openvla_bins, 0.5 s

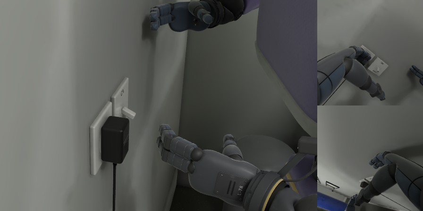R 43 -162 794, -9 43 -90, -99 2 10, 83, tips 17 -11 104, 26 92 107, 7 92 107. L 57 50 615, -23 -39 89, 96 7 28, 83, tips 17 11 104, 26 -92 107, 7 -92 107. Camera 1236, 6 -89 -45

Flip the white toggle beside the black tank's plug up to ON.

128 128 128 128 128 128 255 128 128 128 128 128 128 128 128 128 114 129 206 125 139 106 255 128 128 128 128 128 128 128 128 128
